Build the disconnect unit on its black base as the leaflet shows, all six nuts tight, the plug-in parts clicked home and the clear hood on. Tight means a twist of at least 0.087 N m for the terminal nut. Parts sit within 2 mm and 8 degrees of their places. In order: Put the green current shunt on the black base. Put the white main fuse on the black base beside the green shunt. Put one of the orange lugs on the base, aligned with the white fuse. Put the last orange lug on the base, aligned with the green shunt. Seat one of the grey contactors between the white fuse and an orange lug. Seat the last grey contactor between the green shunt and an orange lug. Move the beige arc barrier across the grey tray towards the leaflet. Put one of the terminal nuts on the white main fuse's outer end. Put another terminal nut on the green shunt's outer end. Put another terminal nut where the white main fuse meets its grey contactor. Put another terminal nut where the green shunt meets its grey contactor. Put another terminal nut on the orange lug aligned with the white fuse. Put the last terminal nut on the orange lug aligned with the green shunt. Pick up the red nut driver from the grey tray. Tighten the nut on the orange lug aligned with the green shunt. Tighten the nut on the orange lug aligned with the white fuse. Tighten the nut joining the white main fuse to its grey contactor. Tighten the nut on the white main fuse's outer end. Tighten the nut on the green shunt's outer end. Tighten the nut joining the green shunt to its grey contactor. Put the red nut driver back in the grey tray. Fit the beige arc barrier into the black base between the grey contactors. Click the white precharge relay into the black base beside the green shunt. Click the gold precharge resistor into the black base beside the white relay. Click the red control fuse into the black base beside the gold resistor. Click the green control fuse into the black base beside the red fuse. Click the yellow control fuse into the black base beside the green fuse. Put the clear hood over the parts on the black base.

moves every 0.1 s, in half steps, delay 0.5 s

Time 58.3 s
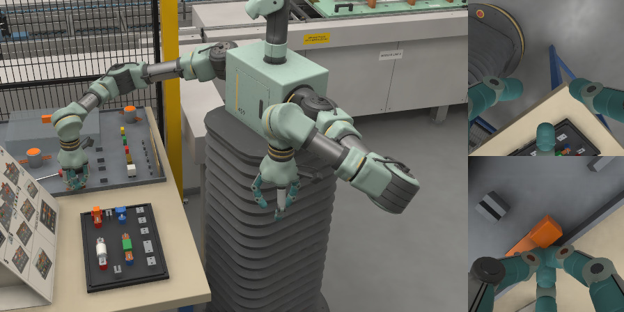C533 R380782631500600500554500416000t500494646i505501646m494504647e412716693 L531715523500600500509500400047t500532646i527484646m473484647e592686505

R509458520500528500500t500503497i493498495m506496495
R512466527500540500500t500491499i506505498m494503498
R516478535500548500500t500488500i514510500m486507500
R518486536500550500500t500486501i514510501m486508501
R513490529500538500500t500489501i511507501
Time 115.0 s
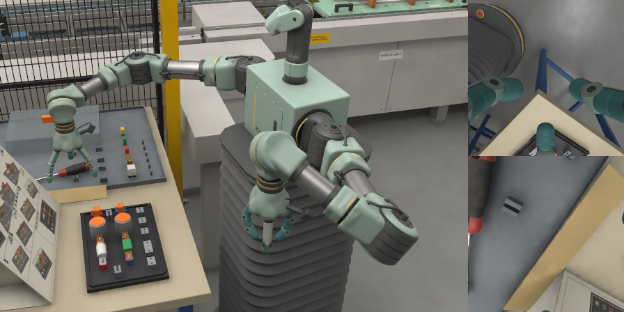C533 R377768632500600500527500404142t500418647i570541647m430540647e431698677 L523715494500600500492500400047t500532646i527484646m473484647e581686466

R594504540500454500500t500506500i491494500m509494500
R605506545500450500500t500505500i490494500m510494500
R607506544500448500500t500505500i489494500m511494500
R605506545500448500500t500506500i490494500m510494500
R607506544501448497500t500508500i490494500m511494500
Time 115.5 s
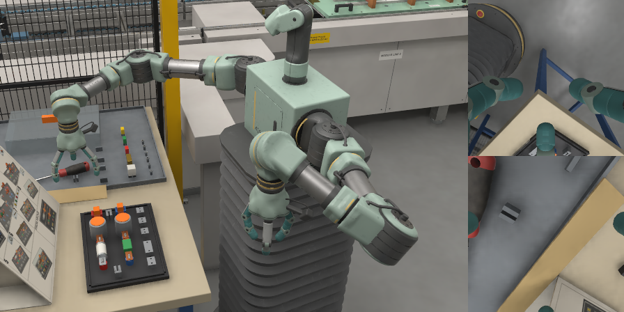C533 R382768634500600500536500407122t500431647i559534647m441534647e432698683 L523715493500600500492500400047t500532646i527484646m473484647e581686466

R607506544501448497500t500508499i489494498m511494498
R607508544501448497500t500509500i489494495m511494495
R605508543500448500500t500509500i490494491m510494491
R607510542500448500500t500509500i489494488m511494488
R608514539500448500500t500511496i490495491m510494491
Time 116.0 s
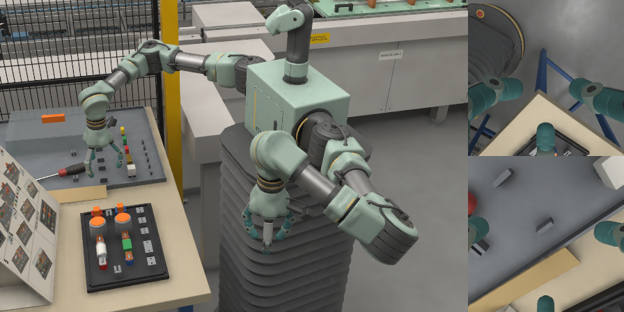C533 R402770643499600500566501425092t500440647i545525647m455525647e441697701 L523715494500600500492500400047t500532646i527484646m473484647e581686466

R605520535501448497500t500512492i491495495m509495495
R591532528501454497500t500512489i492495498m508495498
R574542521501464497500t500512489i490494499m510494499
R547536512500478500500t500510494i495497500m505497500
R526522507500488500500t500508497i496497500m504498500
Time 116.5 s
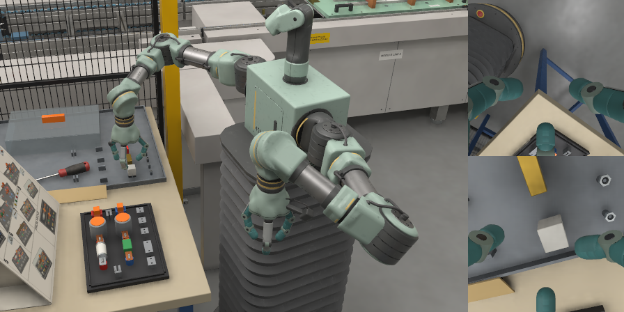C533 R421772650499600500586501449059t500453646i529517636m471516636e448697712 L523715494500600500492500400047t500532646i527484646m473484647e581686466

Rt500506499i497498500m503499500
Rt500505500
Rt500505500
Rt500506500
R501504502t500505500
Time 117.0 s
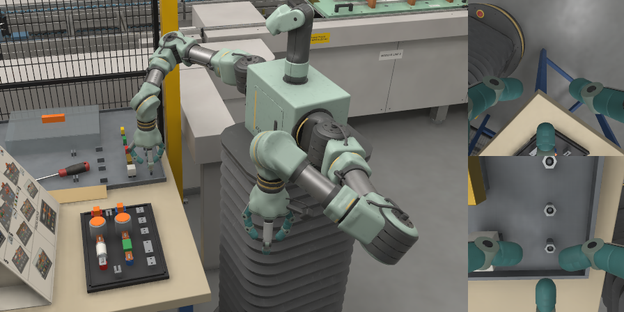C533 R436779655500600501597500474029t500473633i517510633m483510633e455699719 L523715494500600500492500400047t500532646i527484646m473484647e581686466

R501518502498498501500t500501499i498499499m502498499
R502530499t500502500i500501500m500499500
R502536499
R503530501499498498500i501501500m499501500e491506489
R501520502
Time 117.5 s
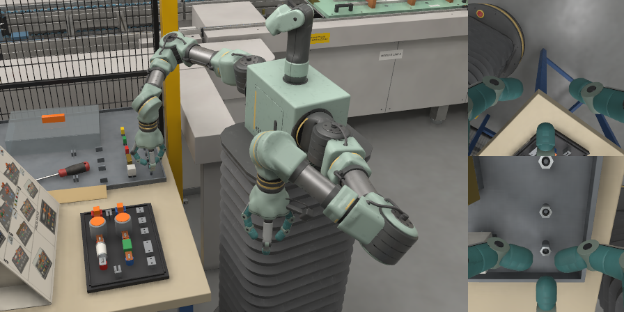C533 R437779655500600501597500475019t500481633i515508633m485509633e455699719 L523715494500600500492500400047t500532646i527484646m473484647e581686466

hold
hold
R503498501
hold
Rt500505500i496497500m504498500
